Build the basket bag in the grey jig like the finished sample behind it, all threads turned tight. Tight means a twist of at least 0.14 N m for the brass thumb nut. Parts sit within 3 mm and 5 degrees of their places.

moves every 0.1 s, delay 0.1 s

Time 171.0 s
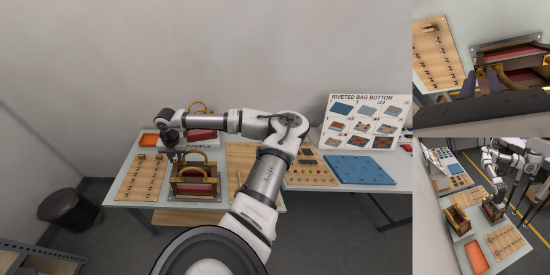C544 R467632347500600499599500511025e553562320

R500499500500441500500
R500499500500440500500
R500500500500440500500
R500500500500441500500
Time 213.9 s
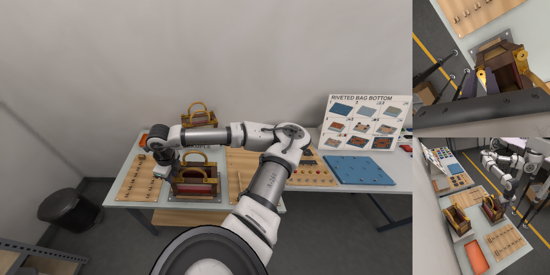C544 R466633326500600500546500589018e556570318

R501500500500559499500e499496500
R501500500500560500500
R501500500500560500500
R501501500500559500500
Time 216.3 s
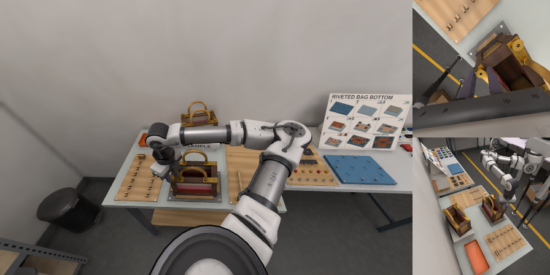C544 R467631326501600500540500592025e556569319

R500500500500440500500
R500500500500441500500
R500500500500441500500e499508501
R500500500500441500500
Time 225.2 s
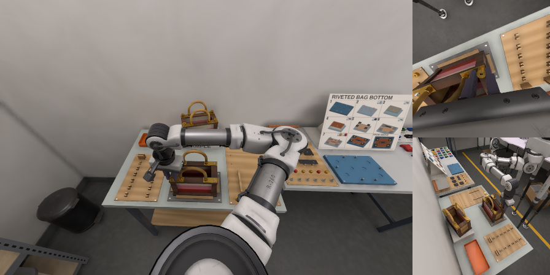C544 R466632326500600500404500528018e556574319

R500500500500559500500e499498500
R500500500500559500500
R501500500500559500500
R501501500501560500500
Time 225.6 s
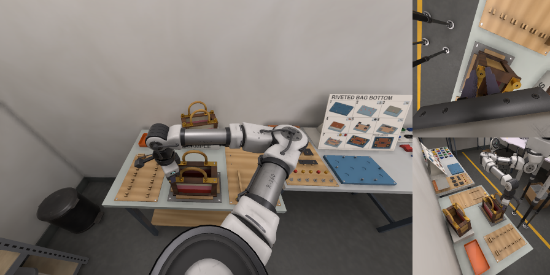C544 R466632326500600500465501594018e556573319

R501501500501560499500
R500501500500559499500
R500501500500559500500e499497500
R500501500500560500500
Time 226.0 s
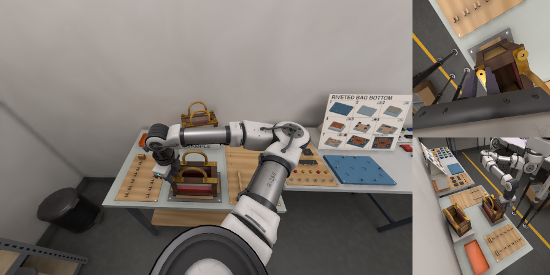C544 R466632326501600500546500589018e556570319

R500501500500560500500
R500501500500559500500
R500501500500559500500e501495499
R500501500500559500500
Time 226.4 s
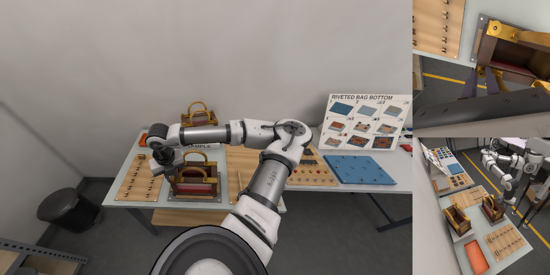C544 R466632326500600500597500525018e556567319

R500501500500560500500e498497500
R500501500500560499500
R500501500500560499500
R500501500500559500500
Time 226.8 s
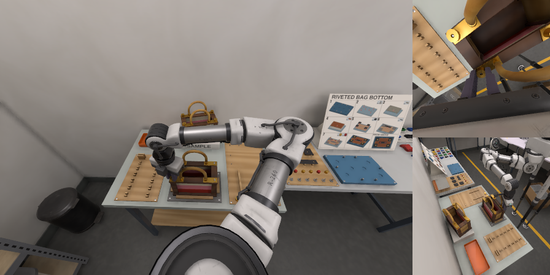C544 R466632326501600500589499454018e556566318

R500501500500555500510
R500501500500537500506e499499500
R500501500500512500500
R500501500500481500500
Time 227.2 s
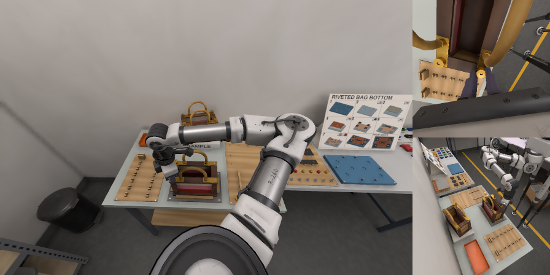C544 R466632326500600500544500410018e555563318

R500501500500457500500
R500500500500445500500
R500499500500442500500
R500500500500442500500
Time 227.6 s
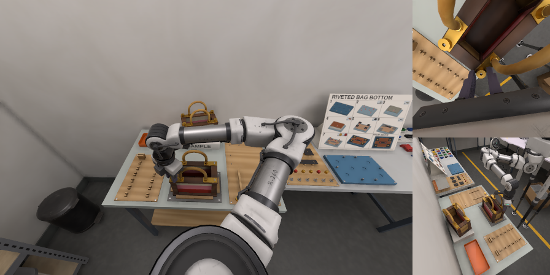C544 R466632326501600500591499458024e556565318

R500500500500442500500
R500500500500442500500e500510501
R500500500500442500500
R500500500500442500500
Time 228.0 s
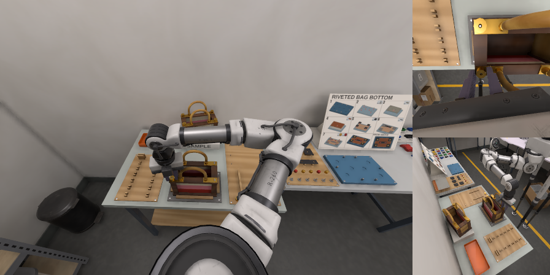C544 R466632326501600500593499538024e556569319

R500500500500443500500
R500500500500443500500
R500500500500442500500
R500500500499442500500
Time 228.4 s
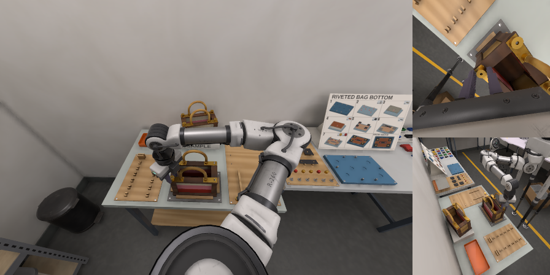C544 R466632326501600500546499589024e556570319

R500500500499442500500
R500500500500443500500e502507500
R500500500500443500500
R500500500500442500500
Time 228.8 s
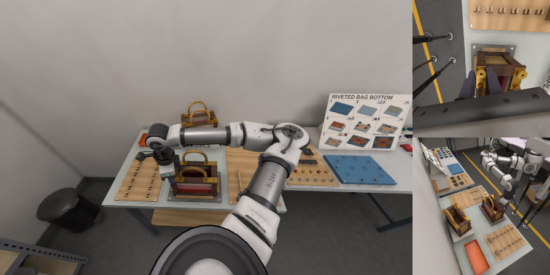C544 R466632326501600500458500591024e556572319

R500500500500442500500
R500500500500442500500
R500500500499442500500
R500500500499442500500
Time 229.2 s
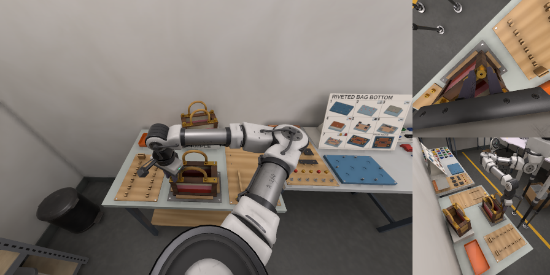C544 R466632326501600500405501531024e556573319

R500500500500443500500e501506500
R500500500500443500500
R500500500500446500485
R500500500500464500500
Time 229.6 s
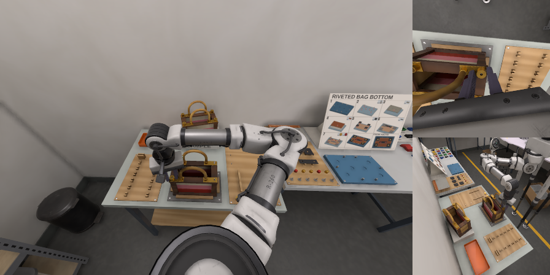C544 R466632326501600500407501463024e556575319

R500500500500485500500
R500500500500497500500
hold
hold
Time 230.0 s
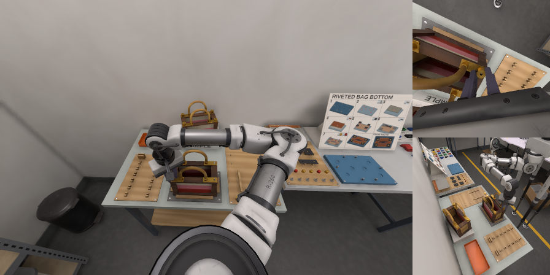C544 R466632326500600500418500443018e556575319

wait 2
R500500500500523500500
R500500500500545500500
R500500500500557500500e500499500
R500500500500558500500
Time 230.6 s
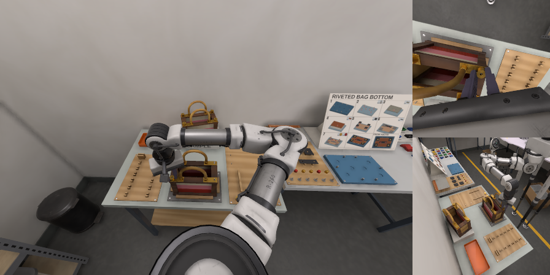C544 R466632326500600500402500479018e556574319

R500500500500558500500
R500500500500558500500
R500500500500558500500
R500500500500558500500e499499500
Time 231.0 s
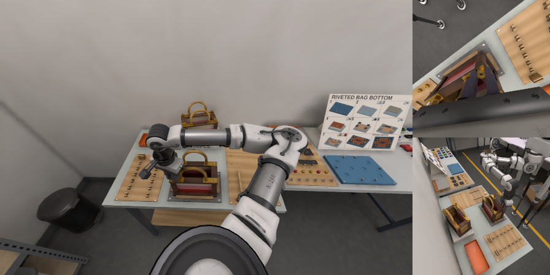C544 R466632326500600500412500548018e556574319

R500500500500558500500
R500501500500559500500
R501501500500559500500
R501501500500558500500
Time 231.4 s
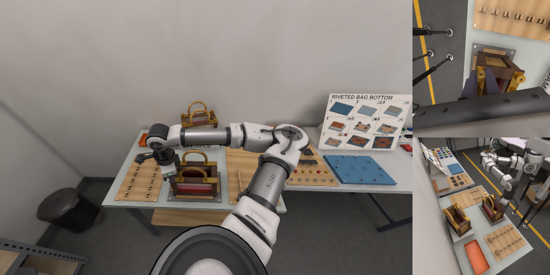C544 R466632326500600500475500597018e556572319

R500501500500558499500
R500501500500556499500e499497501
R500501500500545500500
R500501500500532500500
